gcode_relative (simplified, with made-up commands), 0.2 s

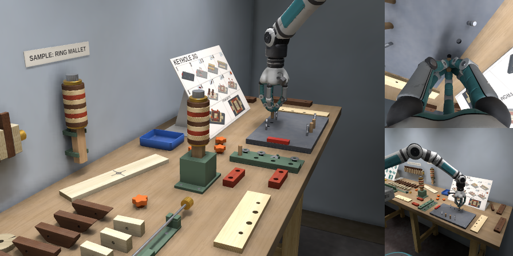R 558 -444 916, 0 0 -100, 91 -41 -1, 6, tips 0 -11 146, 10 -4 146, 6 9 146, -7 9 146, -10 -3 146. Base. Camera 206 933 1309, 42 -85 -32, -90 -44 -1

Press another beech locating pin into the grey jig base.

G91 G1 X-0.2 Y-0.1 Z-5.3 A0.0 B0.0 C0.0 S4.3
